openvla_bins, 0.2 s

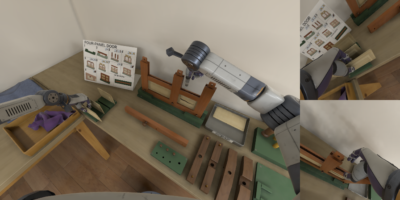R 197 -99 638, 1 63 78, 55 -65 53, 42, tips 15 18 124, 24 75 125, 6 76 125, -10 41 66, -21 39 60. L -375 53 759, 0 63 77, -56 64 -52, 5, tips 16 -37 125, 22 -57 126, 3 -57 126, -10 -40 66, -22 -39 59. Base. Head 4 50. Camera 697, 0 -64 -77

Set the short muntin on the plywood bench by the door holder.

131 149 151 126 128 131 114 128 128 128 128 128 128 128 128 128 128 128 128 128 128 128 128 128 128 128 128 128 0 128 128 128 128 128 128 128 128 128 128 128 128 128 128 128 128 128 128 128 128
